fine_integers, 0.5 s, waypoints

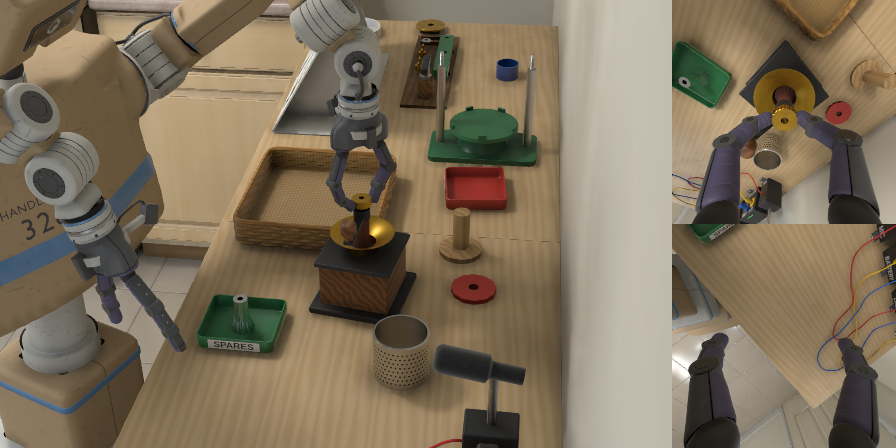R 349 -151 200, 27 11 -96, 94 -26 24, 126, tips 0 -74 146, 0 74 147. L 420 273 183, 0 0 -100, 47 88 0, 24, tips 0 21 146, 0 -19 146. Base. Camera 1130 -925 1025, -45 71 -54, 86 52 -3
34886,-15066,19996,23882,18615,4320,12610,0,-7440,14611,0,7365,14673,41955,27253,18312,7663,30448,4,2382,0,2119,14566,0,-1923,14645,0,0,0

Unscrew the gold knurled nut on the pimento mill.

34901,-15057,20006,23946,18644,4341,12610,0,-7437,14613,0,7361,14675,41869,27350,18399,-9268,30008,11,923,0,1202,14268,0,-533,14148,9,24,-6
